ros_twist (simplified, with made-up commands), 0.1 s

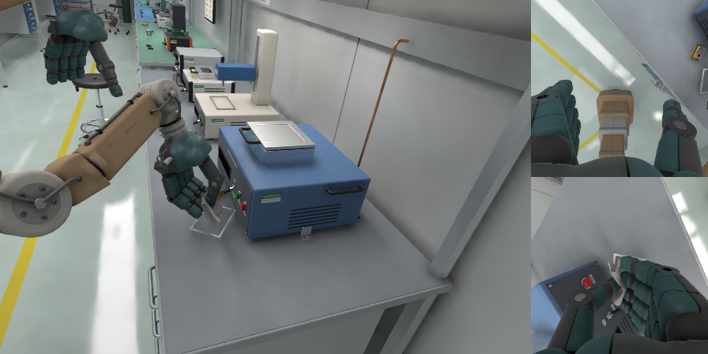R 593 -487 906, 9 -41 -91, -21 88 -42, 0, tips 0 -10 181, 43 11 184, 14 11 184, -14 11 184, -43 11 184. L 645 -63 1102, 0 0 -100, 0 -100 0, 156, tips 0 97 180, 43 -93 183, 14 -93 183, -14 -93 183, -43 -93 183. Camera 39 -860 1388, 80 31 -52, 43 -90 11

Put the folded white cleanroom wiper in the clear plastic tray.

right_twist: {linear: {x: 0.060, y: -0.004, z: 0.006}, angular: {x: 0.03, y: 0.01, z: -0.15}}
right_gripper: {position: 0.000}
right_thumb: {thumb_x: 0.000, thumb_y: 0.000, thumb_z: 0.000}
right_index: {index_x: 0.000, index_y: 0.000, index_z: 0.000}
right_middle: {middle_x: 0.000, middle_y: 0.000, middle_z: 0.000}
right_ring: {ring_x: 0.000, ring_y: 0.000, ring_z: 0.000}
right_little: {little_x: 0.000, little_y: -0.001, little_z: -0.009}
left_twist: {linear: {x: 0.000, y: 0.000, z: 0.000}, angular: {x: 0.00, y: 0.00, z: 0.00}}
left_gripper: {position: 0.156}
left_thumb: {thumb_x: 0.000, thumb_y: 0.000, thumb_z: 0.000}
left_index: {index_x: 0.000, index_y: 0.000, index_z: 0.000}
left_middle: {middle_x: 0.000, middle_y: 0.000, middle_z: 0.000}
left_ring: {ring_x: 0.000, ring_y: 0.000, ring_z: 0.000}
left_little: {little_x: 0.000, little_y: 0.000, little_z: 0.000}
